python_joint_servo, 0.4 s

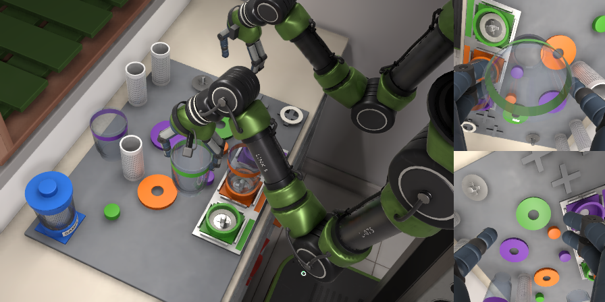R joints -3 8 123 -13 -93 -165, 522 -221 1019, 0 0 -100, -96 29 0, 72, tips 0 -45 145, 12 44 146, -12 44 147. L joints -21 8 125 -21 -98 -155, 495 106 1030, 1 -1 -100, 97 23 0, 80, tips 0 49 145, 12 -48 146, -12 -48 147. Torso joints 670. Base. Camera 233 692 1918, 18 -57 -80, -91 -41 9
right.servo_j([-0.054, 0.139, 2.153, -0.222, -1.618, -2.880])
right.gripper.move(0.072)
right.move_thumb(0.000, -0.045, 0.145)
right.move_index(0.012, 0.044, 0.146)
right.move_middle(-0.012, 0.044, 0.147)
left.servo_j([-0.364, 0.142, 2.187, -0.372, -1.703, -2.711])
left.gripper.move(0.080)
left.move_thumb(0.000, 0.049, 0.145)
left.move_index(0.012, -0.048, 0.146)
left.move_middle(-0.012, -0.048, 0.147)
torso.move(0.670)
base.move(0.000, 0.000, 0.000)

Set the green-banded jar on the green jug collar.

right.servo_j([-0.054, 0.141, 2.148, -0.223, -1.616, -2.880])
right.move_index(0.012, 0.045, 0.146)
right.move_middle(-0.012, 0.045, 0.147)
left.servo_j([-0.473, -0.121, 2.353, -0.491, -1.696, -2.513])
left.gripper.move(0.065)
left.move_thumb(0.000, 0.025, 0.142)
left.move_index(0.012, -0.027, 0.144)
left.move_middle(-0.012, -0.028, 0.145)
